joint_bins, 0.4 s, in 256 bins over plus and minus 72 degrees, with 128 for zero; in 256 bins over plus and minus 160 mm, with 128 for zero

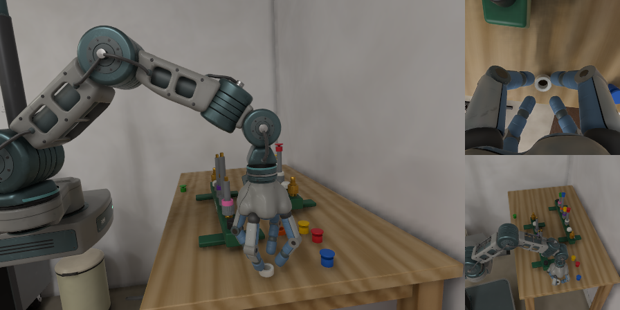R joints 81 -68 43 82 0 55 30, 536 -267 861, 0 0 -100, 73 -69 0, 41, tips 0 -30 157, 30 0 157, 0 30 157, -30 0 157. Torso joints 580. Base. Camera 369 -731 1150, 23 96 -16, 97 -24 -6

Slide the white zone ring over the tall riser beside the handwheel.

127 129 133 129 128 123 128 66 128 128 128 128 128 128 128 128 128 128 128 128 128 128 128 128
